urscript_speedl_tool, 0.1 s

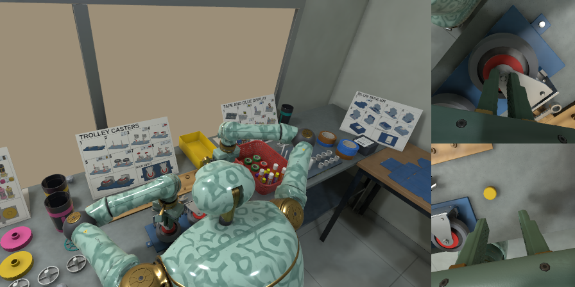R 113 751 859, -1 100 1, 84 0 55, 40. L -97 849 630, 1 100 0, -90 1 43, 12. Base. Camera 926, 6 58 81, 99 -10 0

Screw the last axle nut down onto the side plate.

speedl(in_tool([0.000, 0.000, 0.000, 0.00, 0.00, 0.00]), a=5) # right
rq_move(163) # right
speedl(in_tool([-0.004, 0.002, 0.004, 0.00, 0.00, 0.00]), a=5) # left
rq_move(204) # left
set_base([0.000, 0.000, 0.00])
